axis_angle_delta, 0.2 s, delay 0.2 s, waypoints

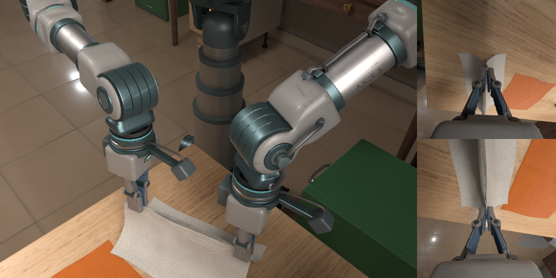R 540 117 838, 9 -1 -100, 100 2 9, 2. L 538 315 839, 8 -1 -100, 100 1 8, 2. Base. Camera 848 418 1364, -65 -35 -68, -48 88 0

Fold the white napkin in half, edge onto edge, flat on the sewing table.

right position: 2.8 0.1 4.0; rotation: 0.02 -1.00 0.00 5.5; gripper: 0.1
left position: 2.7 0.0 4.0; rotation: 0.11 -0.99 0.00 5.3; gripper: 0.0
base: 0.0 0.0 0.0
